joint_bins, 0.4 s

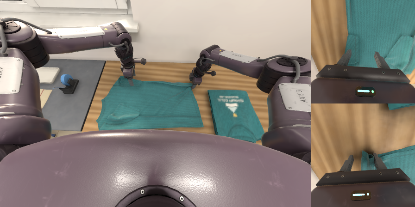R joints 81 30 -109 60 -60 1 33, 606 -253 22, 11 -1 -99, -99 2 -11, 60. L joints 96 29 -113 81 -70 8 51, 552 169 122, 1 0 -100, -100 2 -1, 71. Torso joints 753. Base. Camera 119 2 662, 43 2 -90, 4 -100 0

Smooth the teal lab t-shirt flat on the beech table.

125 126 127 124 131 128 127 140 121 111 135 138 126 120 158 184 135 128 128 128
